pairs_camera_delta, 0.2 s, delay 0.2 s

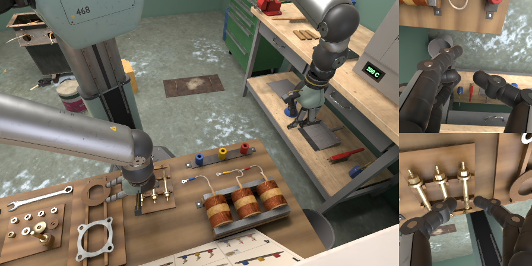R -194 184 699, -21 46 86, -96 6 -27, 22, tips 0 -21 145, 23 98 134, 0 19 146, -23 98 134. L 317 -45 707, -2 64 77, -30 -74 60, 18, tips 0 19 129, 23 -13 154, 0 -17 131, -23 -13 154. Base. Camera 762, 3 -64 -77

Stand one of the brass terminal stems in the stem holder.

R: position x=-8 y=+9 z=+36 grip=+1 thumb thumb_x=+0 thumb_y=+0 thumb_z=+0 index index_x=+0 index_y=+5 index_z=-5 middle middle_x=+0 middle_y=+0 middle_z=+0 ring ring_x=+0 ring_y=+5 ring_z=-5 | L: position x=+0 y=+0 z=+0 grip=-1 thumb thumb_x=+0 thumb_y=+0 thumb_z=-1 index index_x=+0 index_y=+14 index_z=-5 middle middle_x=+0 middle_y=+0 middle_z=+0 ring ring_x=+0 ring_y=+14 ring_z=-5 | base forward=+0 left=+0 turn_left=+0.0
